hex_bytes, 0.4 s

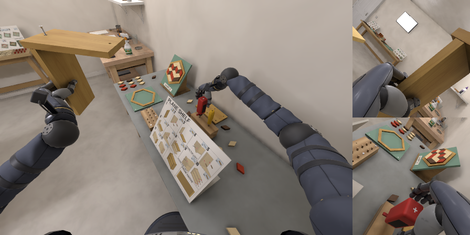R 153 463 558, 1 100 0, -53 1 85, 73, tips 15 3 124, 21 91 126, 4 91 125, -12 92 122, -28 93 108. L -383 244 401, 11 0 99, 98 17 -11, 9, tips 16 -33 124, 20 -57 125, 5 -57 125, -11 -56 119, -27 -53 108. Base. Head 0 47. Camera 672, 0 73 68, 100 0 0

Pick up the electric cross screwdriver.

8087FD9B08008008003E3800800800800800800800800800800800800800800800800800800800800800FFF800800800800800800800800800800800800800800800800800800800800
